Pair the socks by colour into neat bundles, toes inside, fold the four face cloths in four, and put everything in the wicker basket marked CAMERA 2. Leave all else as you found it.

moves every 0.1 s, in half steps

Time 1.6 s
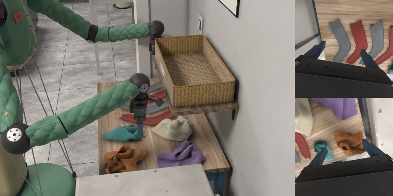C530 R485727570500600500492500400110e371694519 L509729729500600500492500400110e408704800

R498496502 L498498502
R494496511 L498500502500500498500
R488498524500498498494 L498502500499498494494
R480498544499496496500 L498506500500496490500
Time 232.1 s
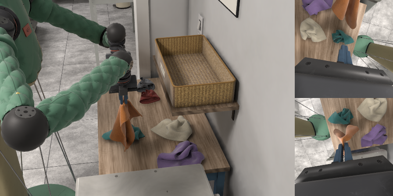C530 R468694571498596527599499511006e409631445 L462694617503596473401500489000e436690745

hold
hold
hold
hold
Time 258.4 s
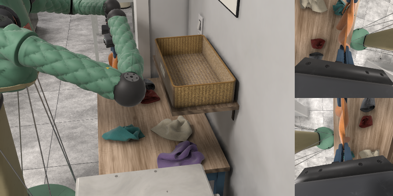C530 R456681657491596528595500533005e474648518 L451685687499591459401494490003e378659809

R492494502502528500500 L502476510510500494500
R494494502502526500500 L500476508510498494500
R496494500502522500500 L500480506508498494500
R496494498500516502500 L500484504
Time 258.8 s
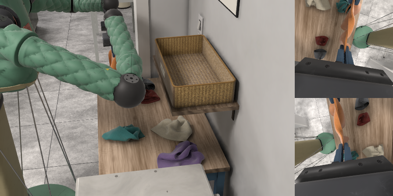C530 R456680658496595530599500515005e474649518 L452681689503594465401499489003e380657809

R496496498500508500500 L498490502502500498500
hold
hold
hold
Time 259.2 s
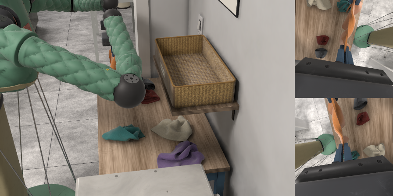C530 R455680658497595531599500511005e474650519 L452680690504594466401500489003e380657809

hold
hold
hold
hold
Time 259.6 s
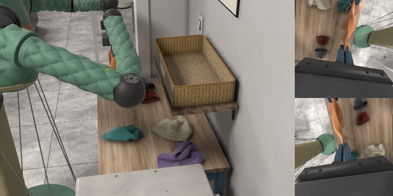C530 R455680658497595531599500511005e474650519 L452680690504594466401500489003e380657809

hold
hold
hold
hold
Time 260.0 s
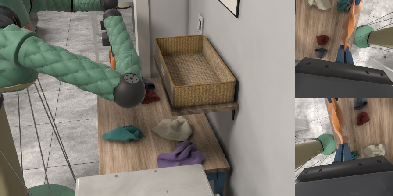C530 R455680658497595531599500511005e474650519 L452680690504594466401500489003e380657809

hold
hold
hold
hold
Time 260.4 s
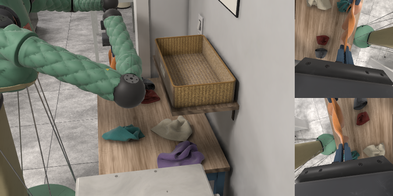C530 R455680658497595531599500511005e474650519 L452680690504594466401500489003e380657809

hold
hold
hold
hold
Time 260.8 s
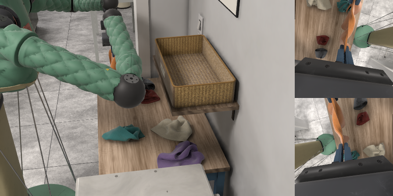C530 R455680658497595531599500511005e474650519 L452680690504594466401500489003e380657809

hold
R498496496500500500510
R498494496500500500518
R498494496
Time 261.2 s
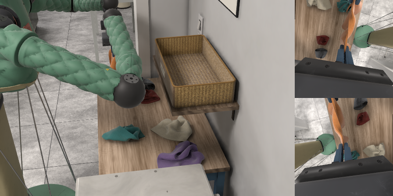C530 R455680658496595531599500512005e474649518 L452680690504594466401500489003e380657809

R498496494500502500530
R498498486504502500500
R500502474510500500509
R502512454516500502500
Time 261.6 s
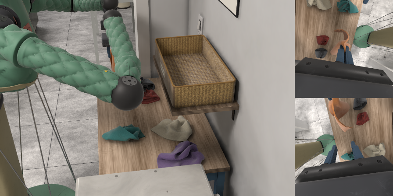C530 R456680656497594534599500511044e471650514 L452680690504594466401500489003e380656809

R504522440520500502500
R502532448522500502500
R500540466522500502500
R498556478524500502500e438542436
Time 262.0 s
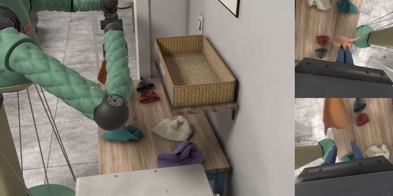C530 R456687646495588548599500511044e459658496 L451680689504594466401500489003e380656809

R496568484524500504503
R494572488524500502500
R494572490524500502500
R494568492522500502500
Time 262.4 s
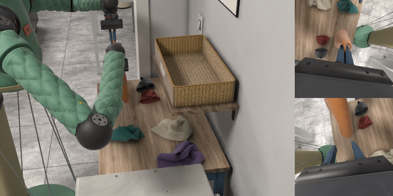C530 R456702643493578562599500511047e445668484 L452680690504594466401500489003e379656809

R494562496518502502500
R494556502516500502500
R494554508514500500500
R494552514512500500500
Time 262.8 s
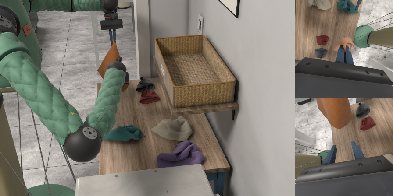C530 R455715644492570571599500511047e436675481 L452680690504594466401500489003e380656809

R492546516512500500500
R492536514510502502500
R492526510508502502500
R496510506504500500500
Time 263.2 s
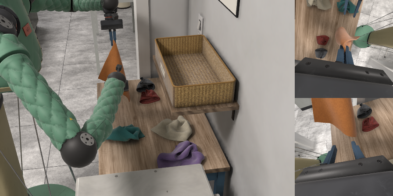C530 R454723647492565576599500511047e433681482 L452680690504594466401500489003e380656809

hold
hold
hold
hold
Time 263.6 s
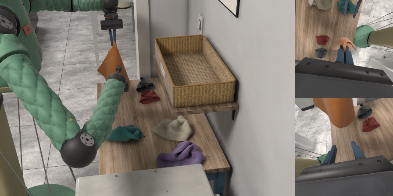C530 R454724648491564576599500511047e433682483 L452680690504594466401500489003e380656809

R498498498
hold
hold
hold
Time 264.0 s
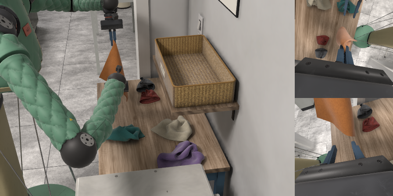C530 R454724648491564576599500511047e433682483 L452680690504594466401500489003e380656809

hold
hold
hold
hold
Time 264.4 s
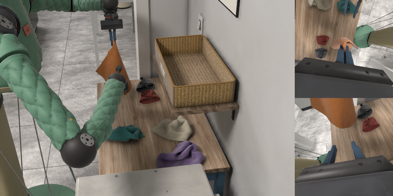C530 R454724648491564576599500511047e433682483 L452680690504594466401500489003e380656809

hold
hold
hold
hold
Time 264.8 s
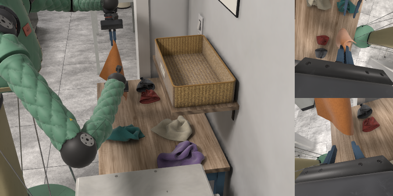C530 R454724648491564576599500511047e433682483 L452680690504594466401500489003e380656809

hold
hold
hold
hold
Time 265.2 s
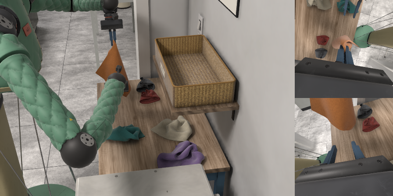C530 R454724648491564576599500511047e433682483 L452680690504594466401500489003e380656809

hold
hold
hold
hold
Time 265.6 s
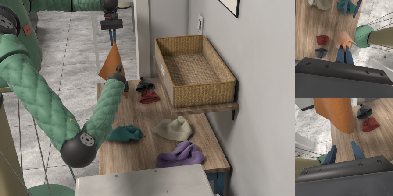C530 R454724648491564576599500511047e433682483 L452680690504594466401500489003e380656809

hold
hold
hold
hold
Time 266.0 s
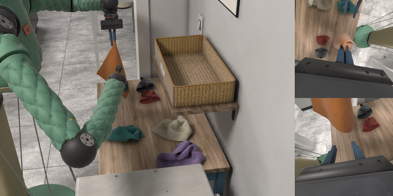C530 R454724648491564576599500511047e433682483 L452680690504594466401500489003e380656809

hold
hold
hold
hold
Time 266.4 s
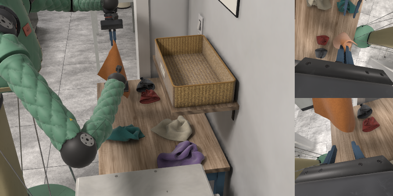C530 R454724648491564576599500511047e433682483 L452680690504594466401500489003e380656809

hold
hold
hold
hold
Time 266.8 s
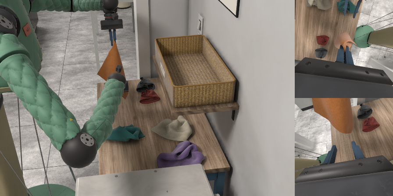C530 R454724648491564576599500511047e433682483 L452680690504594466401500489003e380656809

hold
hold
hold
hold
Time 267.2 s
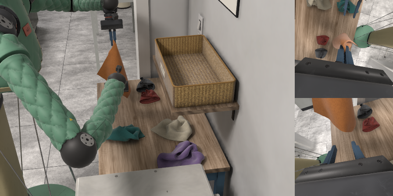C530 R454724648491564576599500511047e433682483 L452680690504594466401500489003e380656809

hold
hold
hold
hold
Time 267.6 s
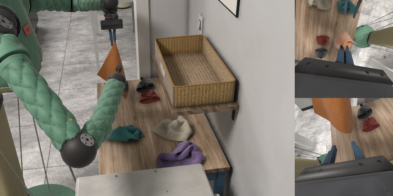C530 R454724648491564576599500511047e433682483 L452680690504594466401500489003e380656809

hold
hold
hold
hold
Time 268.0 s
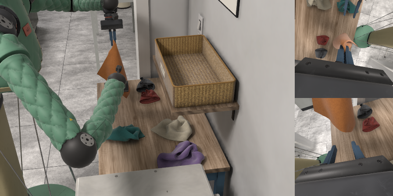C530 R454724648491564576599500511047e433682483 L452680690504594466401500489003e380656809

hold
hold
hold
hold
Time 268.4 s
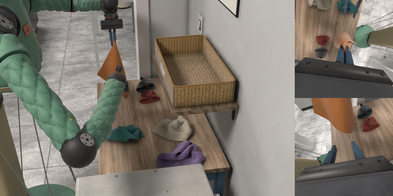C530 R454724648491564576599500511047e433682483 L452680690504594466401500489003e380656809

hold
hold
hold
hold
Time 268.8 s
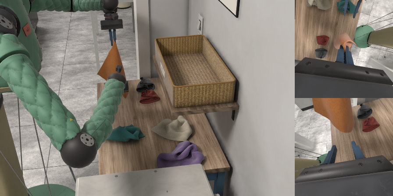C530 R454724648491564576599500511047e433682483 L452680690504594466401500489003e380656809

hold
hold
hold
hold
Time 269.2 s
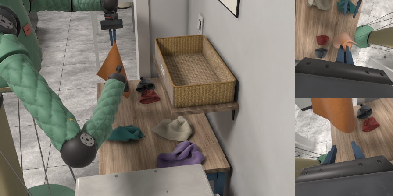C530 R454724648491564576599500511047e433682483 L452680690504594466401500489003e380656809

hold
hold
hold
hold
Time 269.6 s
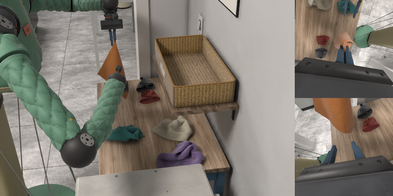C530 R454724648491564576599500511047e433682483 L452680690504594466401500489003e380656809

hold
hold
hold
hold
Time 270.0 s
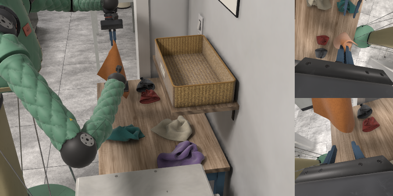C530 R454724648491564576599500511047e433682483 L452680690504594466401500489003e380656809

hold
hold
hold
hold
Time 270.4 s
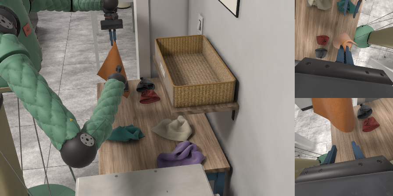C530 R454724648491564576599500511047e433682483 L452680690504594466401500489003e380656809

hold
hold
hold
hold
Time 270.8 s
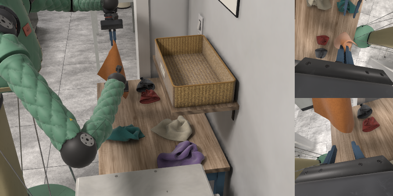C530 R454724648491564576599500511047e433682483 L452680690504594466401500489003e380656809

hold
hold
hold
hold
hold
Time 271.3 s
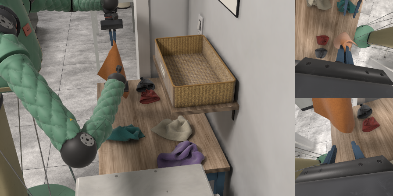C530 R454724648491564576599500511047e433682483 L452680690504594466401500489003e380656809

hold
hold
hold
hold
R496496492 L500498496500496498500
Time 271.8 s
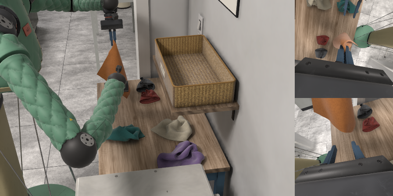C530 R454724648491564576599500511047e433682483 L452680690504594466401500489003e380656809

R494496488 L502498496500492498500
R492494482 L502498496500486500500
R490494478 L504498496500484500500
R490494476 L504500494500482500500
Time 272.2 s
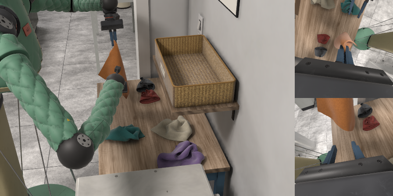C530 R452723644491564576599500511047e431680480 L453681689507594466402500479003e379657809

R490494478 L504500494500482500500
R490492482 L504500494500482500500
R490492482 L504500496500482498500
R492492482e500484488 L504500496500482498500
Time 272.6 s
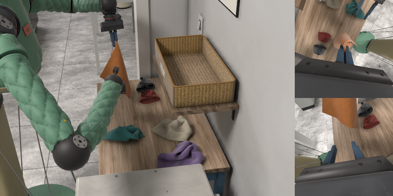C530 R451722640491564576599500511047e429678476 L454681689512594467406500466003e380658809

R492494484 L504498496500480500500
R494492486 L504498496500480500500
R492492488 L504498496502482500500
R494492488 L504500496502482500500
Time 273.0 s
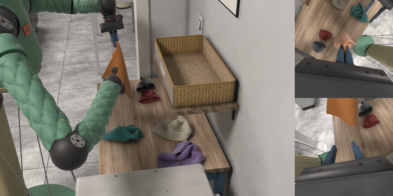C530 R450721638491564576599500511047e428676473 L455682688516594470411500454003e381659808

R494494490 L504500494500482500500
R494492492 L504498494500482500500
R494492494 L504498496500482500500
R496492494 L504498496500482500500
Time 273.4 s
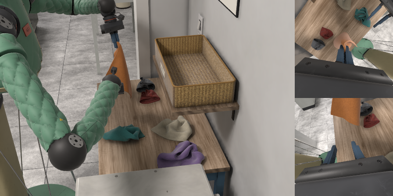C530 R449720636491564576599500511047e427674472 L457682688520594472418500442003e382661807

R496492496 L502500496500482500500
R498492498500504500500 L502498496500482500500
R498492498500508498500 L502498496500482498500
R496492500498512498500 L502498496500484498500
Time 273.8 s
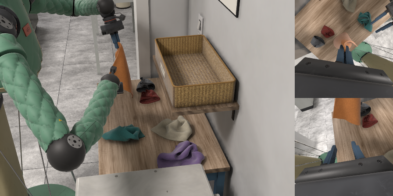C530 R449719636495565576600500507047e426674471 L458682687524594475427500432003e383662806

R496490500498516498500 L502500494500484500500
R498492502498518498500 L502500494500484500500
R500492504498518498500 L504498496500484500500
R500490508498518498500 L504498496500484500500
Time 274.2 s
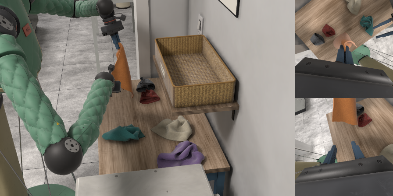C530 R449717637505566575600498494047e423678471 L459683686526594477435500424003e385664804

R500492508498518498500 L504498496500484500500
R500490510498518498500 L502500496500486500500
R498490510498518498500 L502498496500486500500
R500490512498518498500 L502498496502484500500
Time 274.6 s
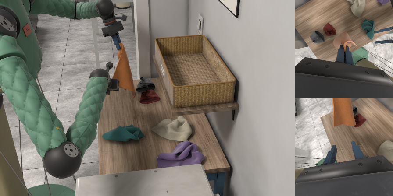C530 R450716639516567573598497481047e421684474 L460683686528594480444500417003e387666803

R500492514498518498497 L502498496502484500500
R504490514498518498500 L502500496500486500500
R502490516498518498500 L502500496500484498500
R502490518498518498500 L502498496500484498500
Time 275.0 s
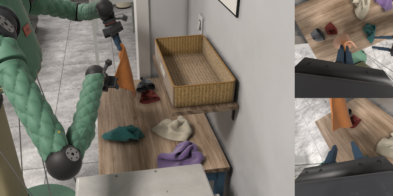C530 R450714642526568569595496469044e420692480 L461684685531594484454500411003e389668801

R504490518498518498500e508530536 L500498496500484500500
R504490518498518498500 L502498496500486500500
R504490520498518496500 L502498496500486500500
R504490522498518496500 L502500496500484500500
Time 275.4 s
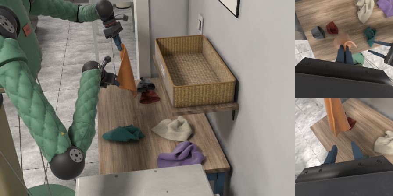C530 R452712647536568564590493456044e421699488 L462684685532594487463500407003e391670799

R504488524498518498500 L502498494500484500500
R504488526498518498500 L500498494500486500500
R506488526498518498500 L500498496500486500500
R506490520498514498500 L500498496500488500500
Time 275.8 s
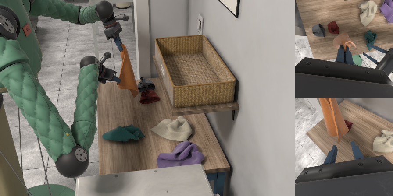C530 R453710652544569558583492445044e422707499 L462684684533594490473500404003e393673797

R504492514498510498500 L500498496502490500500
R500494506500506498500
R498498500
R498498498 L498496496
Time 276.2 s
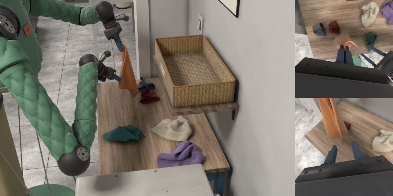C530 R454710654547568556581491442044e422710504 L462684684533594492476500403003e394674795

hold
hold
hold
hold
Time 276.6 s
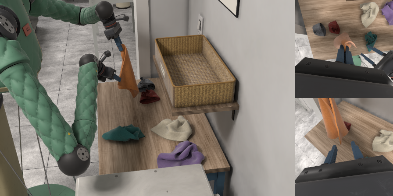C530 R454710654547568556581491442044e422710504 L462684684533594492476500403003e394674795

hold
hold
hold
hold
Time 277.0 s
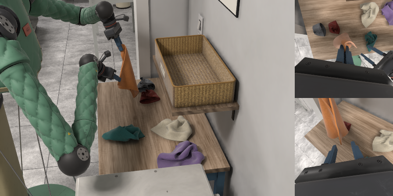C530 R454710654547568556581491442044e422710504 L462684684533594492476500403003e394674795

hold
hold
hold
hold
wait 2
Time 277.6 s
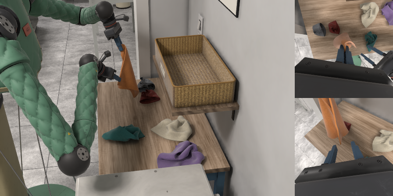C530 R454710654547568556581491442044e422710504 L462684684533594492476500403003e394674795

hold
hold
hold
hold
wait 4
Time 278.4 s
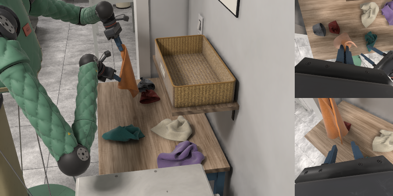C530 R454710654547568556581491442044e422710504 L462684684533594492476500403003e394674795

hold
hold
R498506506
R500516514500500500495
R502524524
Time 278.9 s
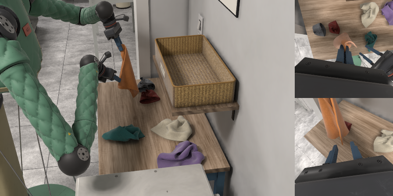C530 R454712656547568556581491442039e422711505 L462684684533594492476500403003e394674795

R506530528
R508530526
R510526522500500500496
R514524520e510504518
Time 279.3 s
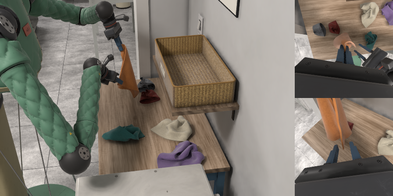C530 R457719662547569556581491442035e421715511 L462684684533594492476500403003e394674795

R514522518e512500516
R514518514
R508510508
hold
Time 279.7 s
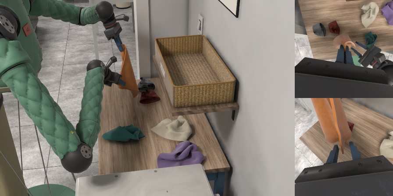C530 R460723665547569556581491442035e423715513 L462684684533594492476500403003e394674795

hold
R498498498500500500485
hold
hold
